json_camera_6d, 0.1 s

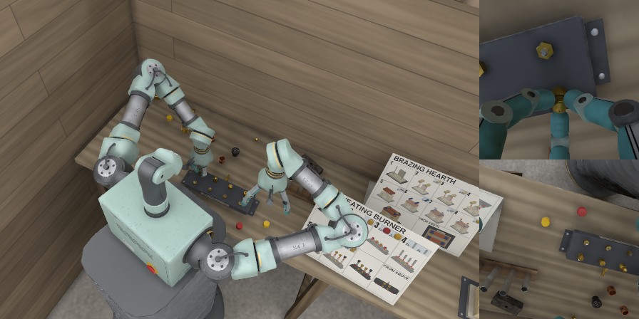R 91 123 1249, -10 58 81, -77 -56 30, 142, tips 0 -82 147, 71 41 147, -71 41 147. L -162 46 1570, -10 58 81, -98 -20 2, 11, tips 0 14 147, 12 -7 147, -12 -6 147. Base. Camera 2232, 10 -58 -81
{"right": {"position": [0.091, 0.123, 1.249], "rotation": [-0.633, 0.589, -0.502, -0.767, -0.565, 0.305], "gripper": 0.142, "thumb": [0.000, -0.082, 0.147], "index": [0.071, 0.041, 0.147], "middle": [-0.071, 0.041, 0.147]}, "left": {"position": [-0.162, 0.046, 1.570], "rotation": [-0.176, 0.789, -0.588, -0.979, -0.204, 0.019], "gripper": 0.011, "thumb": [0.000, 0.014, 0.147], "index": [0.012, -0.007, 0.147], "middle": [-0.012, -0.006, 0.147]}, "base": [0.000, 0.000, 0.000]}

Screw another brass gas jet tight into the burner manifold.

{"right": {"position": [0.091, 0.123, 1.249], "rotation": [-0.633, 0.589, -0.502, -0.767, -0.565, 0.305], "gripper": 0.142, "thumb": [0.000, -0.082, 0.147], "index": [0.071, 0.041, 0.147], "middle": [-0.071, 0.041, 0.147]}, "left": {"position": [-0.163, 0.045, 1.571], "rotation": [-0.044, 0.809, -0.587, -0.994, -0.097, -0.060], "gripper": 0.017, "thumb": [0.000, 0.017, 0.147], "index": [0.015, -0.009, 0.147], "middle": [-0.015, -0.009, 0.147]}, "base": [0.000, 0.000, 0.000]}
